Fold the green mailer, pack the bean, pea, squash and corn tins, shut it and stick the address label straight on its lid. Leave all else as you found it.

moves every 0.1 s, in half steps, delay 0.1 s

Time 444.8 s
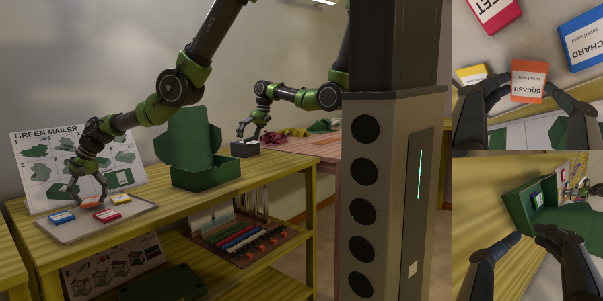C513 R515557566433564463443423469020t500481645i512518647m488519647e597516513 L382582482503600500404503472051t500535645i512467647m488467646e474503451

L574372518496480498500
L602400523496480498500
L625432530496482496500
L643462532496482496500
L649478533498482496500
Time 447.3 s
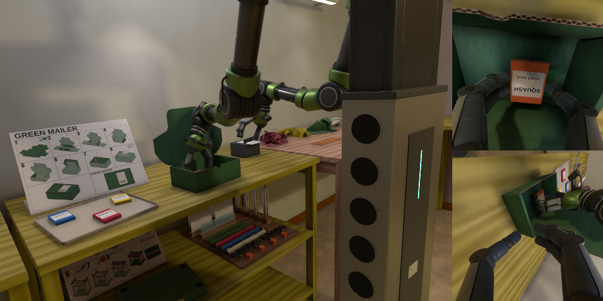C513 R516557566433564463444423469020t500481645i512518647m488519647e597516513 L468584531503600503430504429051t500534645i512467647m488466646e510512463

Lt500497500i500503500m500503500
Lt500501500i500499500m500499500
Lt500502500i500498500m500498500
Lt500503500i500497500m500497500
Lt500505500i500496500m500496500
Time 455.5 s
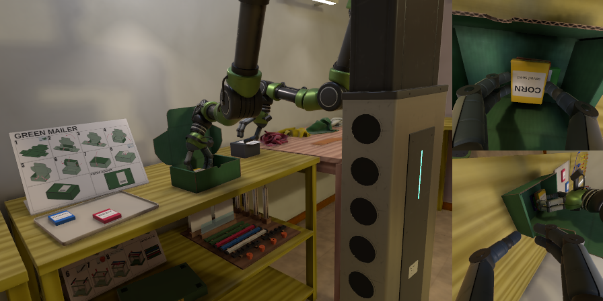C513 R516557566433564463444423469020t500481645i512518647m488519647e597516513 L469581532502600503430504429053t500536645i512466646m488466646e510513462

Lt500503500i500497500m500497500
Lt500504500i500496500m500496500
Lt500505500i500496500m500495500
Li500496500
L500498498t500501500
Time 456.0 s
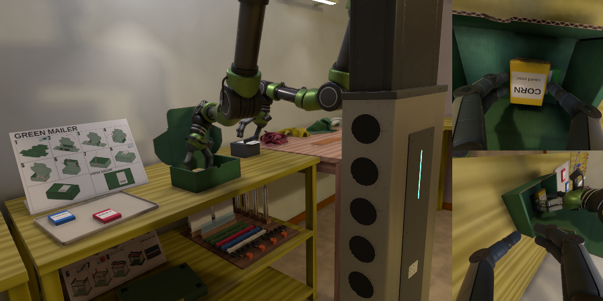C513 R516557566433564463444423469020t500481645i512518647m488519647e597516513 L469582531502600503430504429064t500542645i512461646m488461646e510513462

hold
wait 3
Rt500504500i500495500m500496500 L502470498
Rt500505500m500495500 L500438496502500498500
Rt500505500i500495500m500495500 L499404488515496485500
R496498494502500498500t500502499i500498499m500498499 L490386477530492471500t500495500i500504500m500504500
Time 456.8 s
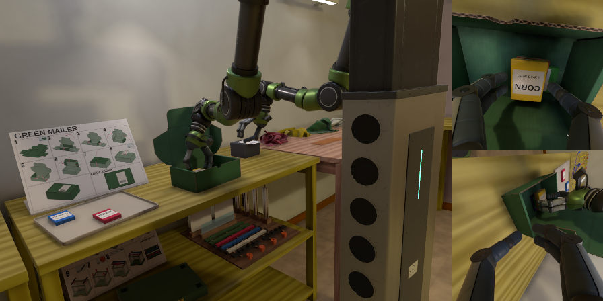C513 R516557566433564463444423469013t500484645i512514647m488515647e597516513 L468576531503600504430505429064t500541645i512460646m488460646e510513461

R471500470507500487500t500505498i500495498m500496498 L464396457543488462500t500488500i500512500m500512500
R441502443514502475500t500501500i500498500m500499500 L432416438549486458500t500488500
R417506421519502466500t500504499i500496499m500497499 L403450420551486458500t500488500i500512500m500512500
R408508411521502462500t500506498i500495499m500495499 L382476412551484458500t500489500i500511500m500512500
R404508410523502460500t500507497i500494498m500494498 L372494407551482460500m500507500
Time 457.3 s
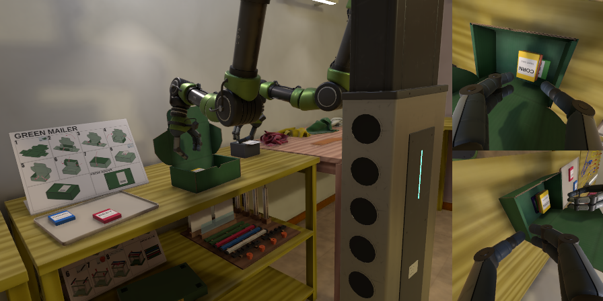C513 R509558559440573468436432466006t500488645i512510646m488512646e593516512 L460560524525592530441539429041t500529645i512471646m488471646e507516450

R406510412523502460500t500497502i500503501m500502501 L368502407553480463500t500497500i500502500m500502500
R415518419521502462500 L368504407553478465500t500498500i500502500m500502500
R428534430517502468500m500504502 L370504417552478470500
R448564450512502479500 L379502466536484479500t500494498i500505499m500505499
R465594471t500499500 L390504525521490488500t500500501i500500501m500501500
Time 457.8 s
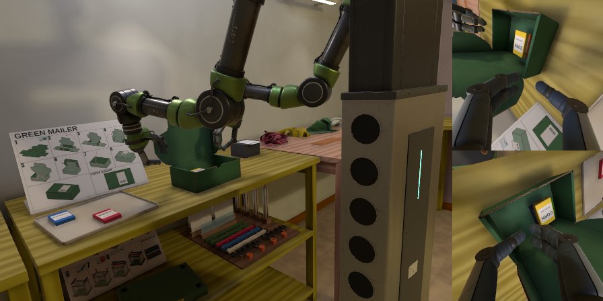C513 R491562543462590480420457459006t500488645i512511646m488512646e576511510 L434559507541566564465576444026t500521645i512478646m488479646e495515442

R481616488502500496500 L406502572t500496499i500503499m500503499
R490622497 L427504590t500500501i500502500m500501500
R496604500 L469504587t500497499i500503499m500502499
R502582500 L508506574t500501501i500501501m500500501
R506562499 L526504546t500497499i500502500m500502500
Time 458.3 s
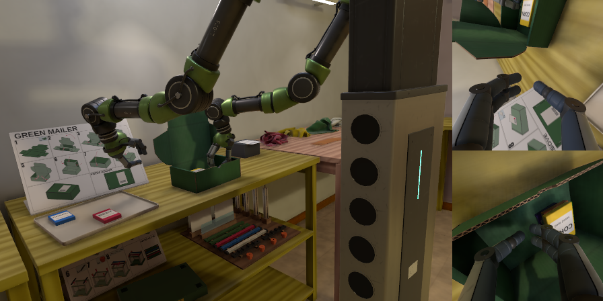C513 R485585540467593483417462458008t500487645i512511646m488512647e567506511 L416561519541557571472582450018t500518645i512482646m488482646e476504451

R508550501 Lt500501501i500500501m500500501
R508532501
Rt500495503 Lt500502501
Rt500491504
Rt500489505
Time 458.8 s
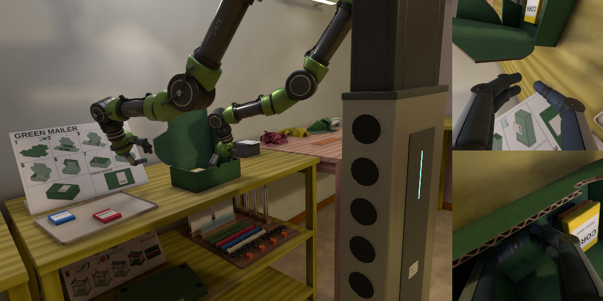C513 R486591540466593483418462458000t500495641i512511646m488512647e566505512 L419561523541557571472582450019t500518645i512482647m488482647e477504453

Rt500487506
R500516496t500484508
Rt500482508
Rt500480509
L512498501
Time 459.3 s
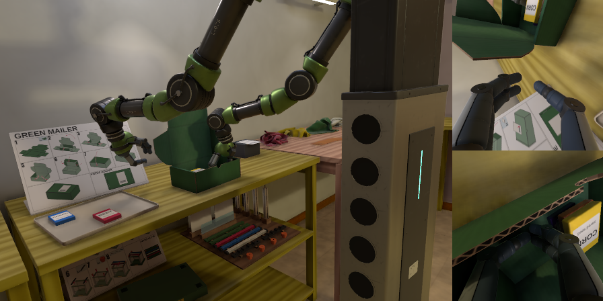C513 R486591540466593483418462458000t500496641i512511646m488512647e566505512 L419561523541557571472582450019t500519646i512482647m488482647e477504453

Rt500478509 L532500501
Rt500476509 L551500488
Rt500474509 L565502462
Rt500473509 L570502450
Rt500471509 L568504454
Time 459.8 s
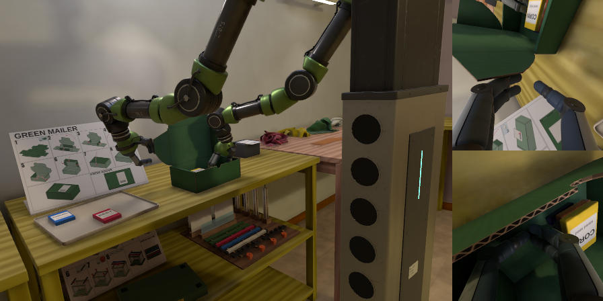C513 R485591540466592483418462458001t500494642i512511646m488512647e566505512 L427561520540557571472582450019t500519646i512482647m488482647e486510448

Rt500471509 L566502470
Rt500470508 L563500487
Rt500470508 L562498503i500498500
Rt500469507 L564494517
Rt500469507 L566492526i500496501
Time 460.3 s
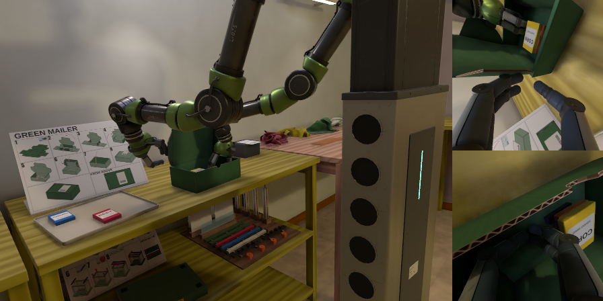C513 R485590540466592483418462458002t500492644i512511646m488512647e566505512 L438561515540557571472582450018t500519646i512485646m488482647e496515443

Rt500468507 L571490534i500495501
Rt500468507 L568492540i500494501
Rt500468507 L558494549
Rt500467507 L541496559i500495501
L522500568i500500501m500496501
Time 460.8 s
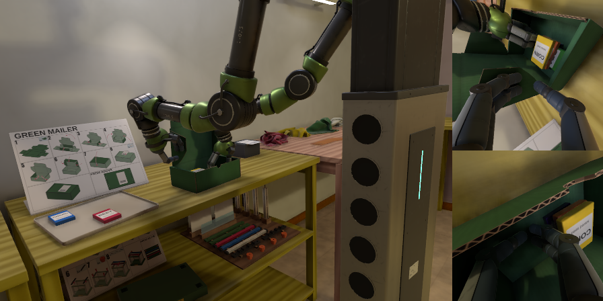C513 R485590540466592483418462458004t500491644i512511646m488512647e565505512 L452560522541557571472582450019t500519646i512480646m488485645e505517442

Rt500467507 L502502572i500502500
Rt500466507 L488506571m500495502
L483506560m500495502
Lm500495502
Rt500465506 L499502508
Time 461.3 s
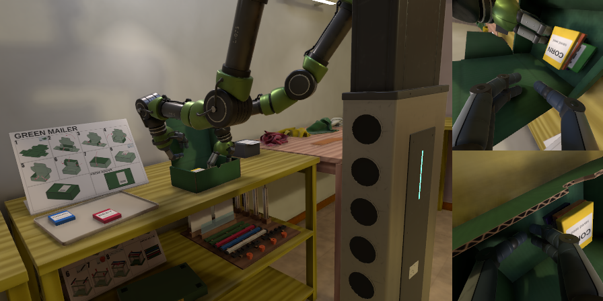C513 R485590540466592483418462458004t500491644i512511646m488512647e565505512 L452560535541557571472582450019t500519646i512482647m488483646e499515449

L514500477
Rt500464506 L532500451
L546500432
R510512499 L558496425
R508484499 L562486424
